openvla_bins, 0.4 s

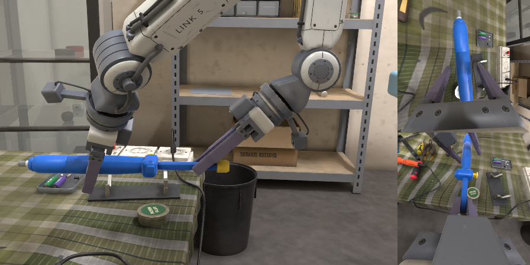R 3 55 697, -75 64 18, 0 -26 97, 15. L -182 62 706, -34 63 70, 1 -74 67, 65. Camera 780, 1 -97 -26

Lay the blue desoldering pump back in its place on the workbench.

128 128 128 128 128 128 0 138 110 108 128 128 128 207
